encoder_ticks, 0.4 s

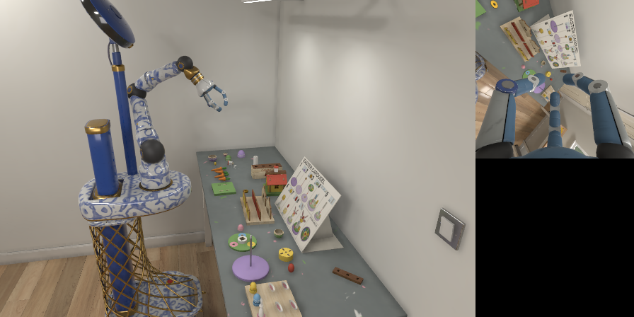R joints 71 -52 34 112 36 71 22, 389 6 545, 59 -31 -75, 33 -75 57, 33, tips 0 -26 147, 20 12 147, -20 12 147. Torso joints 592. Base. Camera 147 -1571 953, 18 90 -39, 98 -20 -1
2861,1451,2439,3324,2453,2855,2294,33,0,-26,147,20,12,147,-20,12,147,592,0,0,2048

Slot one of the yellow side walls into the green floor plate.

2855,1524,2459,3320,2435,2831,2087,6,0,-12,141,4,3,138,-4,3,138,592,0,0,2048
